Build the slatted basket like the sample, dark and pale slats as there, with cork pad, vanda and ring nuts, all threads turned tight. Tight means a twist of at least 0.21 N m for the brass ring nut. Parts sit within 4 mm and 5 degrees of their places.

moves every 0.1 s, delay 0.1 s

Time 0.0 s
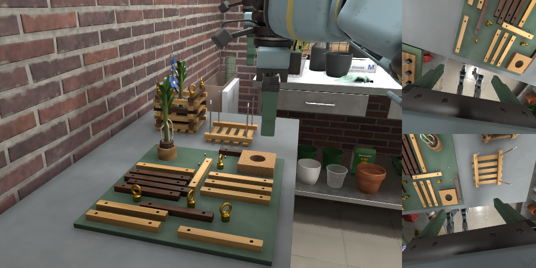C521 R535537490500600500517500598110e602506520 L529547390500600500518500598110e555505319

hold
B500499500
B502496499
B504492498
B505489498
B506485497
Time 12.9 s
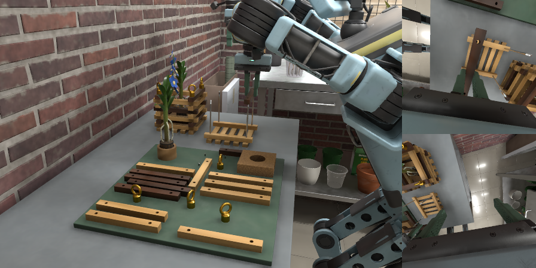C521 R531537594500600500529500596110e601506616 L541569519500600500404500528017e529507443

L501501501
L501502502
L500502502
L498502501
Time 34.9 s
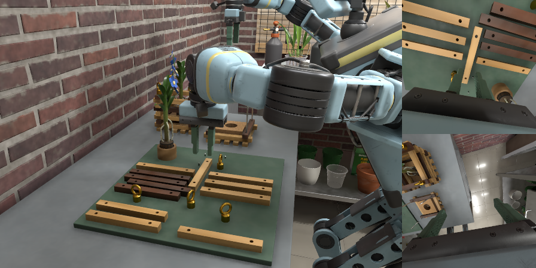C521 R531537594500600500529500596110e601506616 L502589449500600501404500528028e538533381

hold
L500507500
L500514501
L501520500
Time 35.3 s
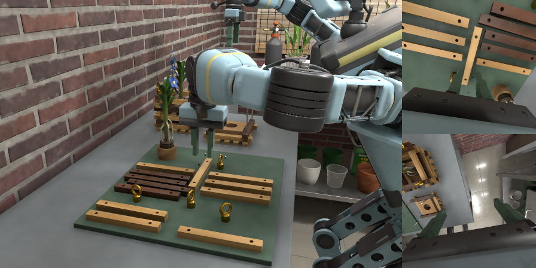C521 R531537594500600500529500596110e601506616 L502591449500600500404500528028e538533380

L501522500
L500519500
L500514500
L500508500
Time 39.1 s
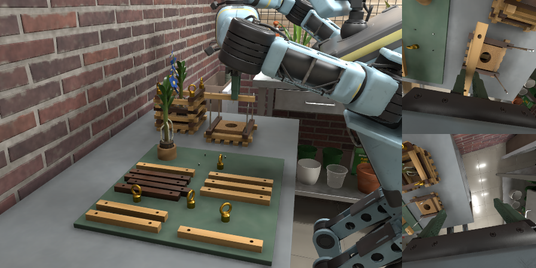C521 R531537594500600500529500596110e601506616 L527568506500600500528501596017e523519430

L499502500
hold
L501501499
hold
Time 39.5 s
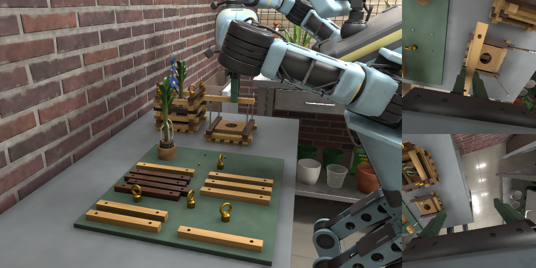C521 R531537594500600500529500596110e601506616 L527570506500600500528500596017e523520430

L502502500
L501502502
L500502502
L499502501
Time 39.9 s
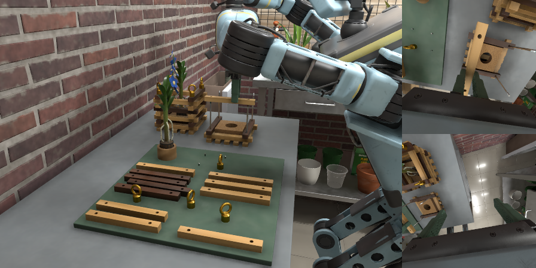C521 R531537594500600500529500596110e601506616 L527570506500600500528500596017e523520430

L499503499
hold
hold
hold
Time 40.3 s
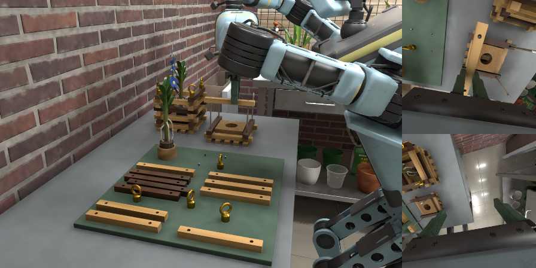C521 R531537594500600500529500596110e601506616 L527571506500600500528500596017e523521429

L500509500
L500519500
L500528500
L500533500e496515500
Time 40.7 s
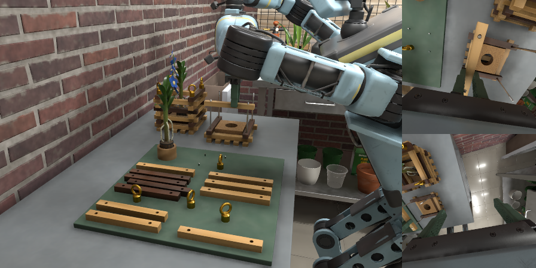C521 R531537594500600500529500596110e601506616 L527575506500600500528500596017e522523429

L500535500e497513501
L500533500
L500525500
L500517500
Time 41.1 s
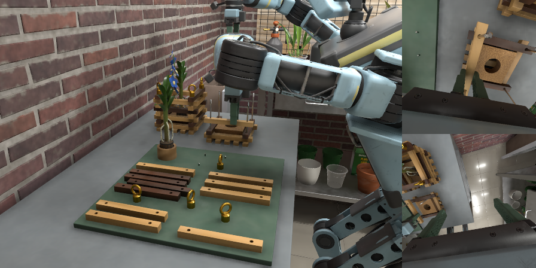C521 R531538594501600500529500596110e601507616 L527590506500600500528501596017e521529430

L500509500
hold
hold
L500503500500500500512
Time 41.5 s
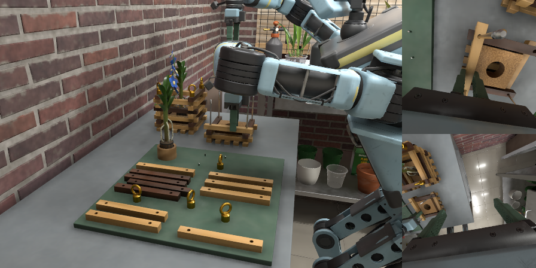C521 R531537594500600500529500596110e601506616 L527594506500600500528500596017e520531430

hold
hold
hold
L500497500
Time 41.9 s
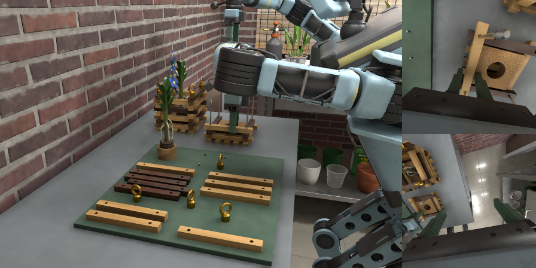C521 R531537594500600500529500596110e601506616 L527595506500600500528500596029e520532430

L500488500
L500480496
L499481478
L498485459
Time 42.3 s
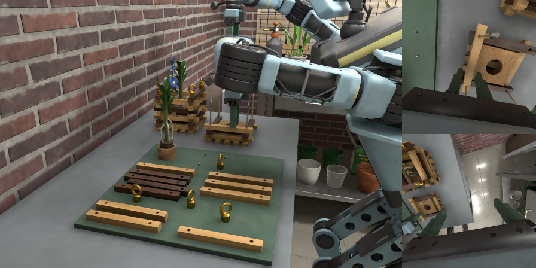C521 R531537594500600500529500596110e601506616 L527589505500600500528500596029e521530429

L497491446e510496445
L496495441e515498441
L496496440
L497496441
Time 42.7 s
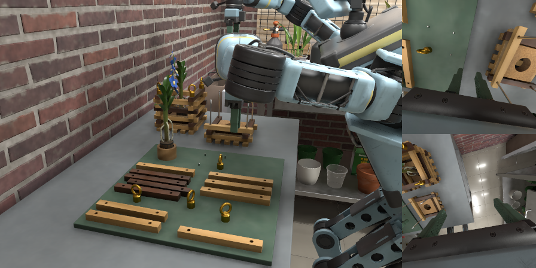C521 R531537594500600500529500596110e601506616 L526585481500600500528500596029e525528407

L497496440
L496496440
L496496439e538511449
L497497440499500499497e541510454
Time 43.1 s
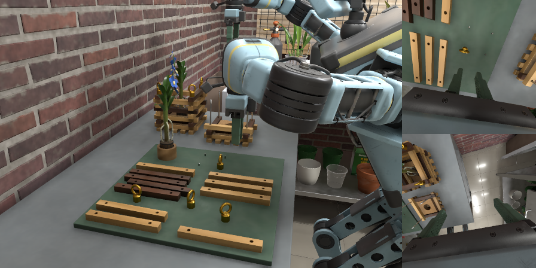C521 R531537594500600500529500596110e601506616 L524584454500600501528500596029e537533382

L497500441499500499497e543514458
L497503441e544517464
L497506443e544517469
L497509450
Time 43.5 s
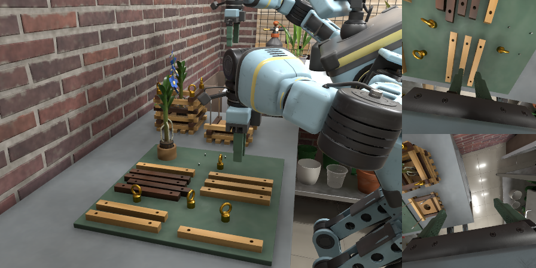C521 R531537594500600500529500596110e601506616 L523584432500600500528500596026e556539363

L497513467
L499516485
L499511496
L500504499
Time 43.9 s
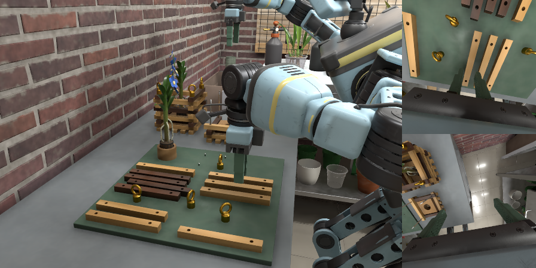C521 R531537594500600500529500596110e601506616 L522590416500600500528500596026e568544356

L500501500
hold
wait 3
L500500501
hold
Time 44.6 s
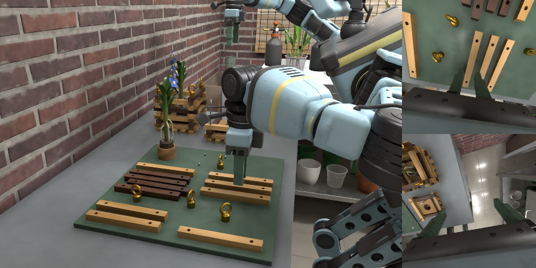C521 R531537594500600500529500596110e601506616 L522590416500600500528500596026e569544356

hold
hold
L500506501
L500513501
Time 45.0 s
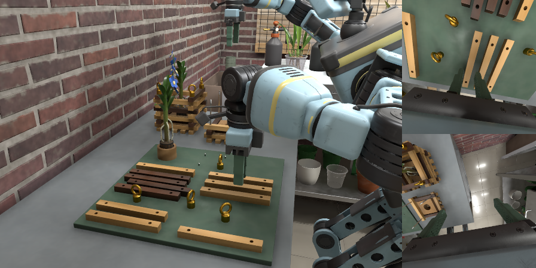C521 R531537594500600500529500596110e601506616 L522590416500600500528500596026e568544356

L499519502
L499521501
L500518501
L500513500
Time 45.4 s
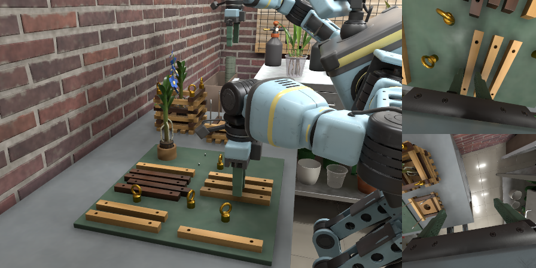C521 R531537594500600500529500596110e601506616 L522598417500600499528500596026e568545356

L500507500501499501500
hold
L500500500500500500500
L500500500500500500474
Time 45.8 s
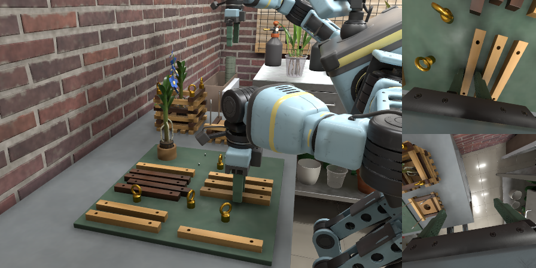C521 R531537594500600500529500596110e601506616 L522601417500600500527500596026e569546356

hold
hold
hold
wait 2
L500489500
